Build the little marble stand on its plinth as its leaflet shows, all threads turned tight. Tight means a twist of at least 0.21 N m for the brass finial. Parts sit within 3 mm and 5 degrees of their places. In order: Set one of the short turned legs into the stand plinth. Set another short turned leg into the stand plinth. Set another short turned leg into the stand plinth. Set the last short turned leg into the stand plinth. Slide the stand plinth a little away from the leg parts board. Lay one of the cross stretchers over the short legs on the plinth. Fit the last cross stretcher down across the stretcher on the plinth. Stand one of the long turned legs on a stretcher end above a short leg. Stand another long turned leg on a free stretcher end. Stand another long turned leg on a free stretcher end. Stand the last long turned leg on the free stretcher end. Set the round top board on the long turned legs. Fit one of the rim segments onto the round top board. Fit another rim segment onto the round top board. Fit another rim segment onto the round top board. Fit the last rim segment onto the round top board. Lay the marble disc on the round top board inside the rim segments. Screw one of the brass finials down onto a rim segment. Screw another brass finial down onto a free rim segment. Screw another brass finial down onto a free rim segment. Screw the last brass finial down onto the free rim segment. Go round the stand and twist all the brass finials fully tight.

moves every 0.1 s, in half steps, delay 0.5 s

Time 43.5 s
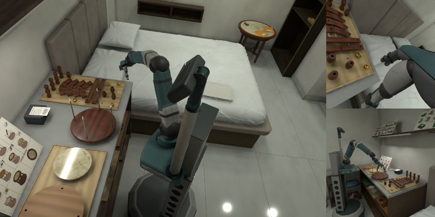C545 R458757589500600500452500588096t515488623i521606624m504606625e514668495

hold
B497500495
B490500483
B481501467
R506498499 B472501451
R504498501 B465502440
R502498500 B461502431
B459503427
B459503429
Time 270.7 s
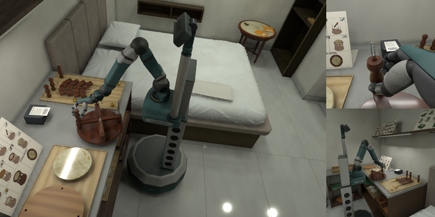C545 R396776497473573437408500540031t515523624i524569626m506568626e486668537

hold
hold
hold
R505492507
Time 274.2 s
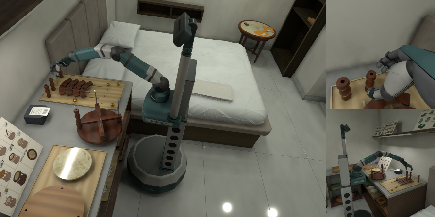C545 R327779596466588468433501574051t515514624i524579626m506579626e447711571

hold
hold
R498504498
R493512495
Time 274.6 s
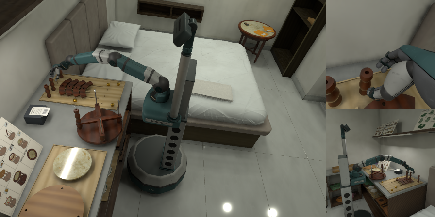C545 R324789599465588469433500575051t515514624i524579626m506579626e445718573

R488524489500498500500
R486534486
R486540484500496500500
R486538486
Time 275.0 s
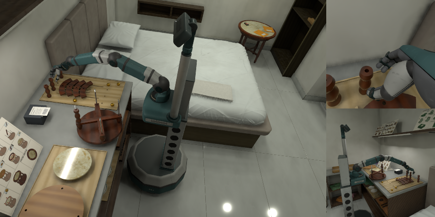C545 R324790599465588469433500575051t515514624i524579626m506579626e445718573

R488530489
R491518493
R495508495
hold
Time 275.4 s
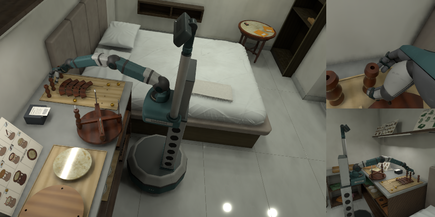C545 R322796596466588468432500573051t515514624i524579626m506579626e443725572

hold
hold
Rt500505501i500495500m500495500
hold
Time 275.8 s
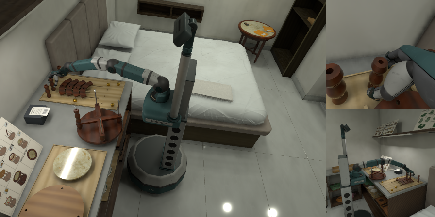C545 R320800594466588468431500573051t515514624i524579626m506579626e442731571

Ri500494500m500494500
Rt500505500i500494500m500494500
Rt500505500i500494500m500494500
Rt500505500i500494500m500494500
Rt500505500i500494500m500494500
Rt500505500i500494500m501494500
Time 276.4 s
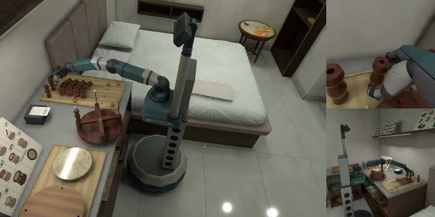C545 R320801594466588467431500573043t515517625i524575626m506575626e442730571

Rt500502499i499499499m500499499
Rt500507498i499498499m500498498
Rt501511498i499497499m500497498
Rt501512497i499495499m500495498
